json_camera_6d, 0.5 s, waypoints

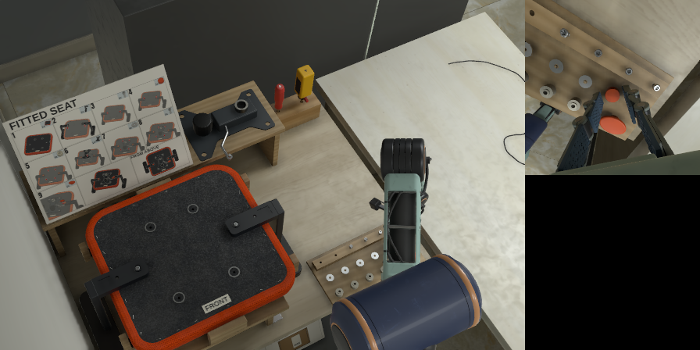R 368 204 2055, -3 54 84, 29 -80 52, 38. Base. Camera 1865, 3 -54 -84
{"arm": {"position": [0.368, 0.204, 2.055], "rotation": [-0.957, -0.258, 0.130, 0.287, -0.802, 0.524], "gripper": 0.038}, "base": [0.000, 0.000, 0.000]}

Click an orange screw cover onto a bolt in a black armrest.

{"arm": {"position": [0.369, 0.206, 2.057], "rotation": [-0.957, -0.258, 0.129, 0.287, -0.802, 0.523], "gripper": 0.012}, "base": [0.000, 0.000, 0.000]}
